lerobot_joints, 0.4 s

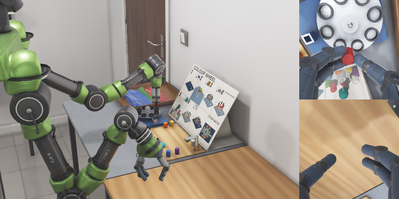R joints 12 8 142 -17 -108 -162, 446 -324 142, 9 1 -100, -77 64 -7, 40, tips 0 -29 145, 12 27 146, -12 28 147. L joints 7 47 67 -34 -90 -129, 734 367 99, 0 1 -100, 41 91 1, 11, tips 0 15 145, 12 -13 147, -12 -13 147. Torso joints 507. Base. Camera 15 -1468 972, 32 86 -40, 93 -36 -2
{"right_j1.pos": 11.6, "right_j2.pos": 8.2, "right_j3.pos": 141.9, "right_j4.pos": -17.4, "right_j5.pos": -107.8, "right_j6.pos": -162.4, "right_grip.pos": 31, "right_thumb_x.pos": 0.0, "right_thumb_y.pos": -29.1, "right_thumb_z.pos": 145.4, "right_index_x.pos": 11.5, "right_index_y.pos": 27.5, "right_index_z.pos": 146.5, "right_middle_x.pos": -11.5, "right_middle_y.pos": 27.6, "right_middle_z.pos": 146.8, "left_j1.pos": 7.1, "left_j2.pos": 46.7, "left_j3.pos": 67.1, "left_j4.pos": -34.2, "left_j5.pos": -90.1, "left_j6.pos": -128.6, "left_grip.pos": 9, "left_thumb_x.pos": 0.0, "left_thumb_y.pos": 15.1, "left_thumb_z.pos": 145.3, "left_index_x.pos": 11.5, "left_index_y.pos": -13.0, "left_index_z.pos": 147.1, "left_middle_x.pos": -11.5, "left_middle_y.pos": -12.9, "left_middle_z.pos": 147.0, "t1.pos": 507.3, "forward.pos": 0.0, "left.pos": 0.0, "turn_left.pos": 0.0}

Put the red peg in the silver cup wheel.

{"right_j1.pos": 11.6, "right_j2.pos": 8.2, "right_j3.pos": 141.9, "right_j4.pos": -17.4, "right_j5.pos": -107.8, "right_j6.pos": -162.4, "right_grip.pos": 31, "right_thumb_x.pos": 0.0, "right_thumb_y.pos": -28.8, "right_thumb_z.pos": 145.4, "right_index_x.pos": 11.5, "right_index_y.pos": 26.9, "right_index_z.pos": 146.4, "right_middle_x.pos": -11.5, "right_middle_y.pos": 27.1, "right_middle_z.pos": 146.7, "left_j1.pos": 8.7, "left_j2.pos": 47.1, "left_j3.pos": 62.5, "left_j4.pos": -33.5, "left_j5.pos": -85.0, "left_j6.pos": -127.6, "left_grip.pos": 0, "left_thumb_x.pos": 0.0, "left_thumb_y.pos": 9.4, "left_thumb_z.pos": 143.5, "left_index_x.pos": 11.5, "left_index_y.pos": -8.0, "left_index_z.pos": 145.2, "left_middle_x.pos": -11.5, "left_middle_y.pos": -8.0, "left_middle_z.pos": 145.0, "t1.pos": 507.3, "forward.pos": 0.0, "left.pos": 0.1, "turn_left.pos": 0.0}
